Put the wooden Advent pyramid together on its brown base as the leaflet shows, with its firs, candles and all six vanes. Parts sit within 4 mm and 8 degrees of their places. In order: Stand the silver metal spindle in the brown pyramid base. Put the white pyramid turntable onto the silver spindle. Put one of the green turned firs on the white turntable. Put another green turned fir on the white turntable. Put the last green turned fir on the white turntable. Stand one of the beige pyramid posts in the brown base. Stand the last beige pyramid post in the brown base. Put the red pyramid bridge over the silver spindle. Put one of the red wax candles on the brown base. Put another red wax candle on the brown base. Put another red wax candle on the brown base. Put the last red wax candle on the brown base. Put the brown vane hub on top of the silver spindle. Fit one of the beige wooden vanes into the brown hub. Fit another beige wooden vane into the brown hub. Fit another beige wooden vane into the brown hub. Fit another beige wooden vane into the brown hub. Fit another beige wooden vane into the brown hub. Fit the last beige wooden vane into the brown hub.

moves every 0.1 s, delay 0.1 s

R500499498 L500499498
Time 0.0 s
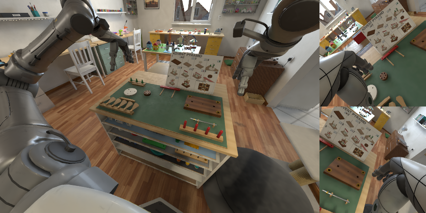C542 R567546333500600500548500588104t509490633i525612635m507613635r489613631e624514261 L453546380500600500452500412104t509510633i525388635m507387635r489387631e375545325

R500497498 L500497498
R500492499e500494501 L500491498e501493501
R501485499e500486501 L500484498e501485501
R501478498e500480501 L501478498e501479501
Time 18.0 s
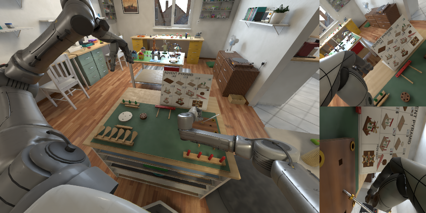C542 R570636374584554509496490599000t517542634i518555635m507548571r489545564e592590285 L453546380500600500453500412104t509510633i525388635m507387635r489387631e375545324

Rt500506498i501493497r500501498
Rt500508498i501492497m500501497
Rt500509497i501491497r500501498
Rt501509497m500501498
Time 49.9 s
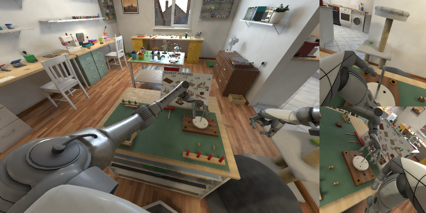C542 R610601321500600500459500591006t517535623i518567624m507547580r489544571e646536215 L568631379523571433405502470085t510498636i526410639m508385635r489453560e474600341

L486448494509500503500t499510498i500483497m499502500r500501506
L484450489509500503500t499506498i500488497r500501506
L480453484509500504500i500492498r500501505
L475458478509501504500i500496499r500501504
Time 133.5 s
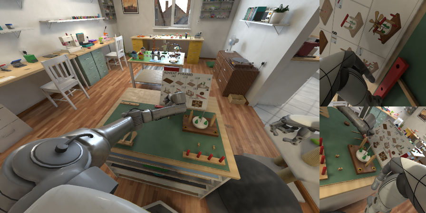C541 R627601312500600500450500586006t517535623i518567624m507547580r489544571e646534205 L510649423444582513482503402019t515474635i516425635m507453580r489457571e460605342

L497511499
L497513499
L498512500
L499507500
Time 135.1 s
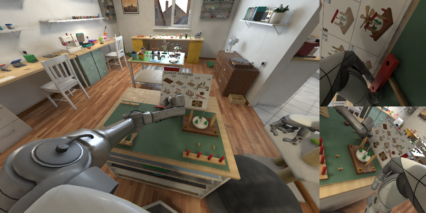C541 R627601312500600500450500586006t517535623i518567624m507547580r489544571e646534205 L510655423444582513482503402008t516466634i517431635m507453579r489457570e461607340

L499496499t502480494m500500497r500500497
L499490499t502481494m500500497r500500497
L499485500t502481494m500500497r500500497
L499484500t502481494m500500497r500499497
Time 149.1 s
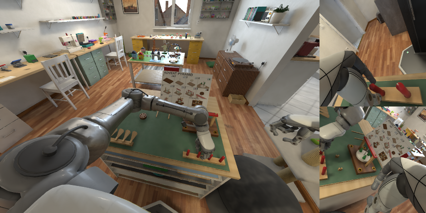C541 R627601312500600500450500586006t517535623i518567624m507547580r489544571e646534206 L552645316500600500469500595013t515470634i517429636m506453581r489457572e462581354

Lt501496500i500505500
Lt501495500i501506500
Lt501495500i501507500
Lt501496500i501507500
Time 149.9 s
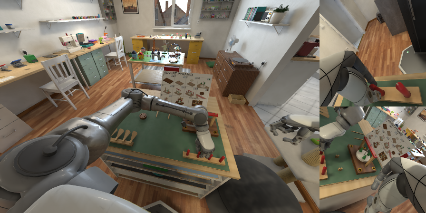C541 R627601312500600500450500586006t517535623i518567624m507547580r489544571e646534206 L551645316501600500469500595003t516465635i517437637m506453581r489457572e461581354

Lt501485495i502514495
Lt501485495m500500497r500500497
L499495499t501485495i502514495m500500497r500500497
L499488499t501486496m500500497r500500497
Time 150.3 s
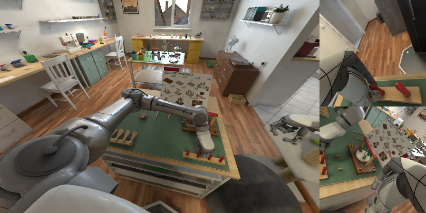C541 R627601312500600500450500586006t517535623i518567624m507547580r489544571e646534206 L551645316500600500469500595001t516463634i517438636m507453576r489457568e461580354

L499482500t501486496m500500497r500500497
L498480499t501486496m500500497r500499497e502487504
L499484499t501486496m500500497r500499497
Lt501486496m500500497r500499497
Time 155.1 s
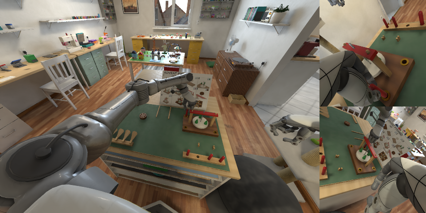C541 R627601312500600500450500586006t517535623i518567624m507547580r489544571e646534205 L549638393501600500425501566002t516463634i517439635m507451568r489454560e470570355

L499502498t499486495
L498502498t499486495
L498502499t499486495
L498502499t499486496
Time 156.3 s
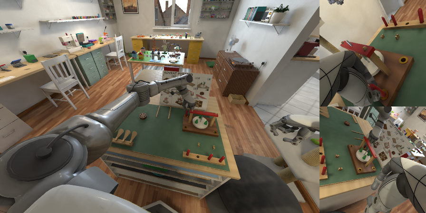C541 R627601312500600500450500586006t517535623i518567624m507547580r489544571e646534205 L549641393501600500425501566002t516463634i517439635m507451568r489454560e471572354

L498507499501500500500t499486495
L498504499t499486495
Lt499486495
Lt498486496
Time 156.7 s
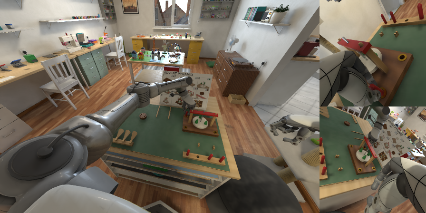C542 R627601312500600500450500586006t517535623i518567624m507547580r489544571e646534205 L549643393501600501424500565002t516463634i517439635m507451568r489454560e471574354

Lt498486496
Lt499489497i502511497
Lt500496499i501504499
Lt500500499i500499500
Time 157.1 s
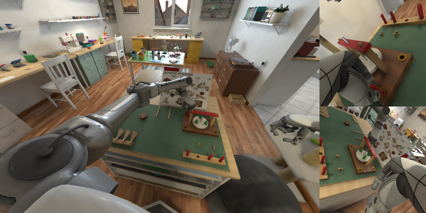C541 R627601312500600500450500586006t517535623i518567624m507547580r489544571e646534205 L549643393501600501424500565003t516463634i517438636m507451568r489454560e471574354

Lt500501500
hold
Lt500501500i500499500
Lt500503500i500497500
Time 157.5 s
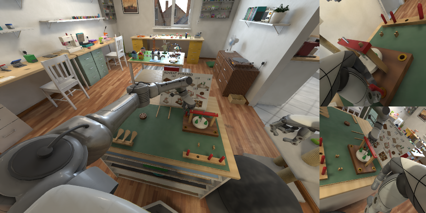C541 R627601312500600500450500586006t517535623i518567624m507547580r489544571e646534205 L549643393501600501424500565005t516465634i517437636m507451567r489454560e471574354

Lt499507499i499491499m500501503r500501503
Lt499505500i499492499m500501505r500502506
Lt500502500i499495500m500501508r500502508
L499498498m500500505r500502507
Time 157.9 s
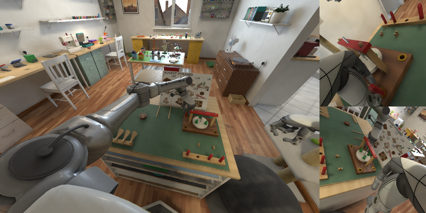C541 R627601312500600500450500586006t517535623i518567624m507547580r489544571e646534205 L549643393501600501424500565014t515471634i517429635m507452571r489456564e471574354

L499492498m500499504r500501505
L498483499m500500502r500500503
L498472499m499500502
L499462498m499500502e496481505
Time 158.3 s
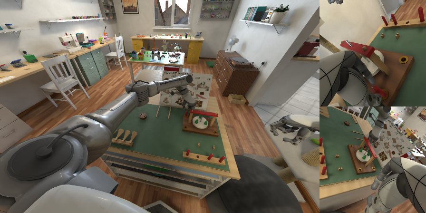C542 R627601312500600500450500586006t517535623i518567624m507547580r489544571e646534205 L549639393501600501424500565014t515470634i516428636m507452576r489457571e469572354

L501456496500501499500m500500502e498477506
L505454493500502499500m500500502e502478504
L509454487500505498500m500500502e501480501
L510453481501508497500e502481502
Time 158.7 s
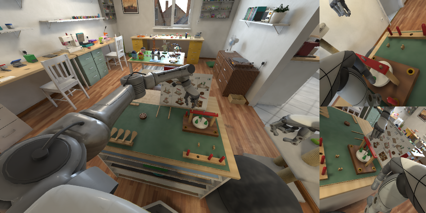C542 R627601312500600500450500586006t517535623i518567624m507547580r489544571e646534205 L551620391502600501426500567014t515470634i516428636m507453579r489456571e466563357

L511455474502509496500e498482502
L509458468502510496500m500500501e496482502
L506462462501511496500
L503468458501511496500
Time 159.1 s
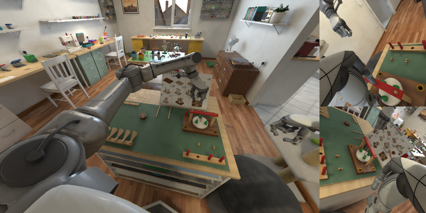C541 R627601312500600500450500586006t517535623i518567624m507547580r489544571e646534205 L556602380508600504436502577014t515470634i516428636m507453580r489456571e463555358

L500475453501511495500
L497482450501511495500
L494492448501511495500e486502501
L491500447501511496500e485503501
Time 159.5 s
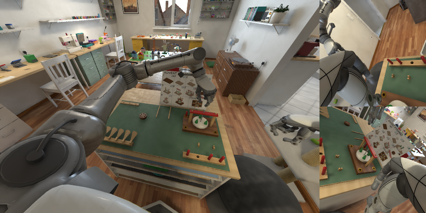C541 R627601312500600500450500586006t517535623i518567624m507547580r489544571e646534205 L557592360515599506449503586013t515470634i516428636m507453580r489456571e456552359

Re500500504 L488509448501511496500
L486516450501511496500
L483524454501511495500
L482531459501511495500
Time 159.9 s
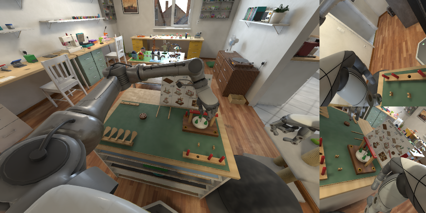C541 R627601312500600500450500586006t517535623i518567624m507547580r489544571e646533206 L552597339522597506464502593013t515470634i516428636m507453580r489456571e449553360

L481536464501511496500
L480540469501511496500
L479543475501511496500
L479545480501511496500
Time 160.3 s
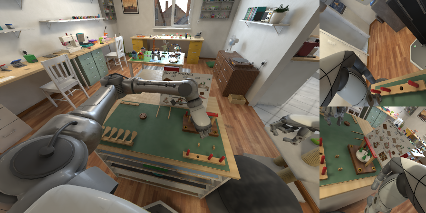C541 R627601312500600500450500586006t517535623i518567624m507547580r489544571e646533206 L545613324529596504480502598013t515470634i516428636m507453580r489456571e443564358

L480545486501509496500
L482542490501506497500
L489532494e492515495
L495521497e499509497
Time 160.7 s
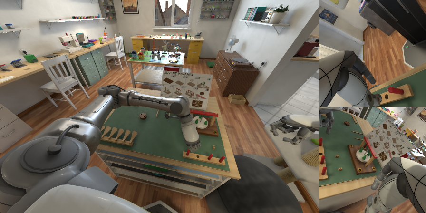C541 R627601312500600500450500586006t517535623i518567624m507547580r489544571e646533206 L537631319534594502491501600013t515470634i516428636m507453580r489456571e436577355

L498509500
hold
hold
L499499499
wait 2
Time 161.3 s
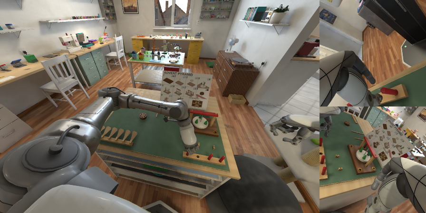C541 R627601312500600500450500586006t517535623i518567624m507547580r489544571e646533206 L537635318534594502491501600013t515470634i516428636m507453580r489456571e435579354

hold
L500500500
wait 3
L497503501500501499500
L496507502
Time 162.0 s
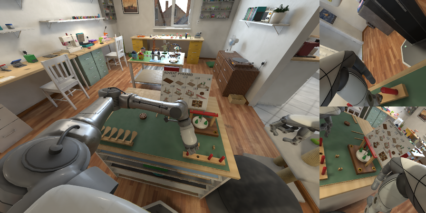C541 R627601312500600500450500586006t517535623i518567624m507547580r489544571e646533206 L537636319534594502491501600013t515470634i516428636m507453580r489456571e435579354

L497514501499501499500
L498519500
L499517499
L499512499
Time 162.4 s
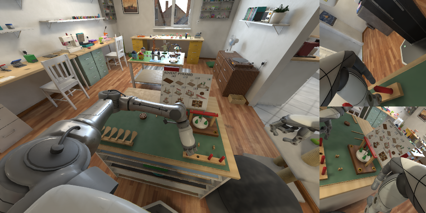C541 R628601312500600500450500586006t517535623i518567624m507547580r489544571e646533206 L536641319535594500492502600013t515470634i516428636m507453580r489456571e435583353

L499506499
hold
hold
Lt500498501i500504500
Lt500496501i500506500
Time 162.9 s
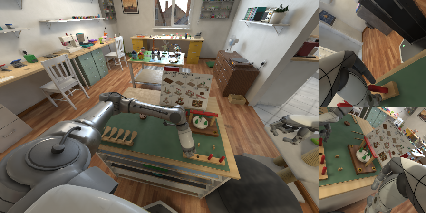C541 R627601312500600500450500586006t517535623i518567624m507547580r489544571e646533206 L537645319535594501492502600013t515470634i516428636m507453580r489456571e435585352

Lt501496500
Lt501494500i501506500
Lt501494500i501506500
Li501506500
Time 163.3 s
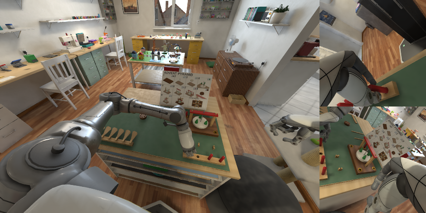C541 R627601312500600500450500586006t517535623i518567624m507547580r489544571e646533206 L536645319535594501492502600006t516466634i517435636m507453580r489456571e435585352

Lt500498499i500503499
Lt501493497i501508497m500500499r500500499
Lt501487495i502512495m500500496r500500497
Lt501484495i502514495
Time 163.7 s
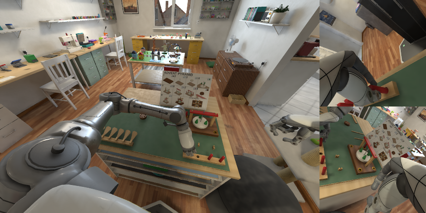C541 R627601312500600500450500586006t517535623i518567624m507547580r489544571e646533206 L536645319535594501492502600003t516464634i517437636m507453580r489456571e435585352

L498495500t501485495m500500497r500500497
L498488500t501486496m500500497r500500497
L499482500t501486496m500500497r500500497
L499480499t501486496m500500497r500500497
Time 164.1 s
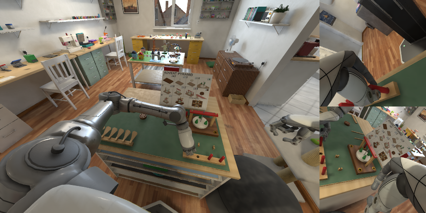C541 R627601312500600500450500586006t517535623i518567624m507547580r489544571e646533206 L536643319535594501492502600001t516463634i517438636m507452576r489456567e434584353

L499485500t501486496m500500497r500499497
L499493500t501486496m500500497r500499497
L499498499500500500500t501486496m500500497r500499497
Lt501486496i503514495m500500497r500499498
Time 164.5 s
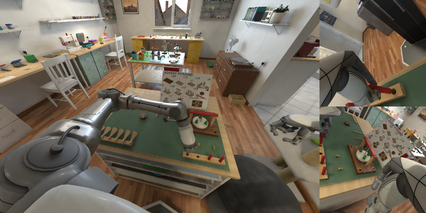C541 R627601312500600500450500586006t517535623i518567624m507547580r489544571e646533206 L536637319535594501492502600001t516462634i517438636m507452572r489455563e434581354

Lt501487495m500500497
L499495501t501487495m500499497r500498499
L500488505t501487495
L501482516t501487496
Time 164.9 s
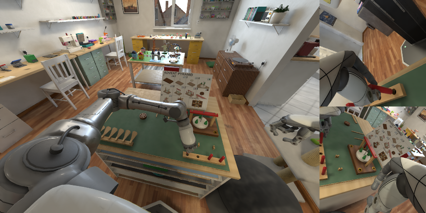C541 R627601312500600500450500586006t517535623i518567624m507547580r489544571e646533206 L536636319535594501492502600001t516462634i518438636m507452568r489454561e434580354

L503478532t501487496
L505479546t501487496e509482506
L506484553t501487496
L507492556500500501500t501487496
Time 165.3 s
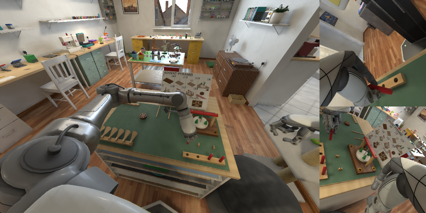C541 R628601312500600500450500586006t517535623i518567624m507547580r489544571e646533206 L538628332535594501493502600002t516462634i518438636m507451567r489453560e436574356

L507499556t501487496
L506507553
L505516550e527503501
L503521537
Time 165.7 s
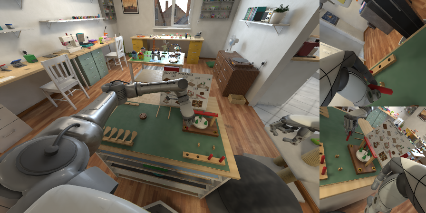C541 R627601312500600500450500586006t517535623i518567624m507547580r489544571e646533206 L541627356535594500493503600002t516462634i518438636m507451567r489453560e443573357

L502520518
L500514505
L498508500
hold
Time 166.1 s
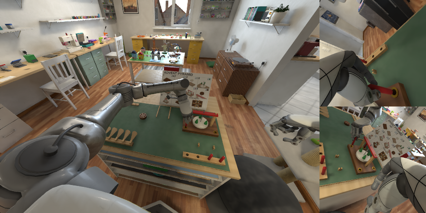C542 R627601312500600500450500586006t517535623i518567624m507547580r489544571e646533205 L543635366534594500493503600002t516462634i518438636m507451567r489453560e449575356

hold
hold
L499501500499500500500
L499503500498500499500
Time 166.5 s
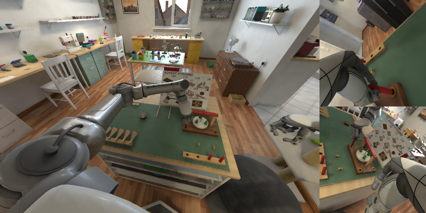C541 R627601312500600500450500586006t517535623i518567624m507547580r489544571e646533205 L543636366534594501493502600002t516462634i519438636m507451567r489453560e449576356

L499504499497500499500
L499504500497500499500
L499502500498500499500
L499501500
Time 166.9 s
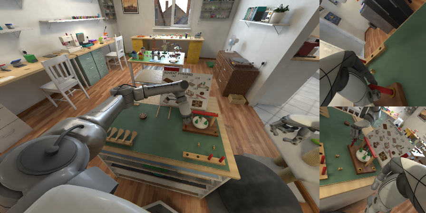C541 R627601312500600500450500586006t517535623i518567624m507547580r489544571e646533205 L543638366535593496493507600002t516462634i518438636m507451567r489453560e450577355

L499502499
L499503499
L499503499
hold
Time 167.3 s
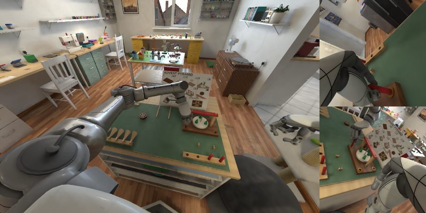C541 R627601312500600500450500586006t517535623i518567624m507547580r489544571e646533205 L543639366536593496493507599002t516462634i519438636m507451567r489453560e451578355

hold
hold
L498503500499500499500
L498507501
L498509500
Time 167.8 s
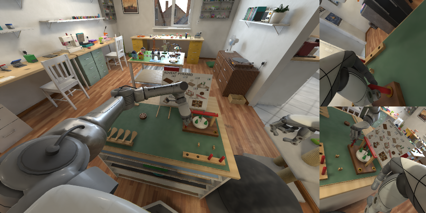C541 R627601312500600500450500586006t517535623i518567624m507547580r489544571e646533205 L543641366536593495493508599002t516462634i518438636m507451567r489453560e451579355

L499508499
L499505499
hold
L498501500500500500500
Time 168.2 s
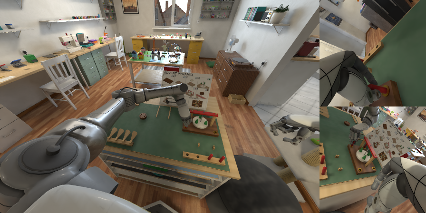C541 R627601312500600500450500586006t517535623i518567624m507547580r489544571e646533206 L543643366537593495493508599002t516462634i519438636m507451567r489453560e451581354

hold
Lt503490497i501511496
Lt501497499i500504499
Lt500501500i500499500
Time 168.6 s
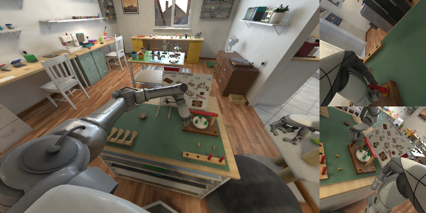C541 R627601312500600500450500586006t517535623i518567624m507547580r489544571e646533206 L543643366537593495493508599002t516462634i518438636m507451567r489453560e451581354

hold
Lt500501500i500499500
Li500499500
Lt500503500i500497500
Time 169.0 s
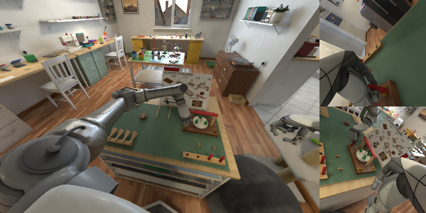C541 R627601312500600500450500586006t517535623i518567624m507547580r489544571e646533205 L543644366536593495493508599005t516464634i518436636m507451567r489453560e451581354

Lt499506500i499493500m500502503r500501503
Lm500500505r500503506
Lt499503500m500501508r500503507
Li499499499m500500505r500502507
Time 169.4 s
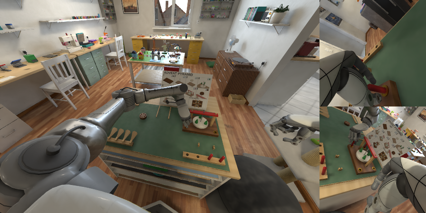C541 R627601312500600500450500586006t517535623i518567624m507547580r489544571e646533205 L543644366536593495493508599013t515470634i517429636m507452571r489455565e451581354

hold
L499497499m500500502r500500503
L499491499m500500502
L499483498m500500502r500500501
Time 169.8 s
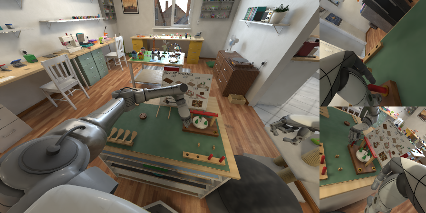C541 R627601312500600500450500586006t517535623i518567624m507547580r489544571e646533205 L543643366536593495493508599013t515470634i517429635m507452576r489456570e451581354

L502471493m500500502e500485505
L505463485m500500502e499481506
L511465471501500500500m499500502
L516473458501501500500m499500502
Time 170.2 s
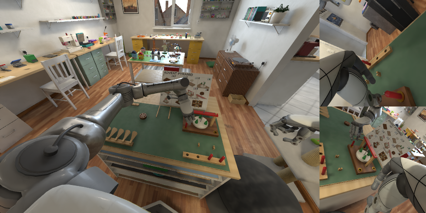C542 R627601312500600500450500586006t517535623i518567624m507547580r489544571e646533205 L545631362536593496493507599013t515470634i517429635m507453578r489457571e449575356

L520481452501501501500
L521487450501500501500m500500501e512495501
L521493449502500500500
L521497448
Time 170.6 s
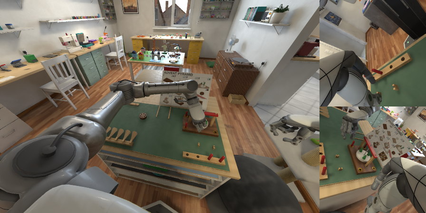C541 R627601312500600500450500586006t517535623i518567624m507547580r489544571e646533206 L553624342535594498493504600013t515470634i517429635m506453580r489457571e451572357

L521503448501501500500
L520508450501501500500
L518516455501501500500
L515523461501500500500e522514493
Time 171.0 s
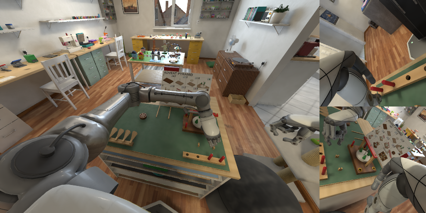C541 R627601312500600500450500586006t517535623i518567624m507547580r489544571e646533206 L562626321534594500494502600013t515470634i517429635m507453580r489457571e460574356

L509523476
L502518491
L499511499500500499500
L498504500
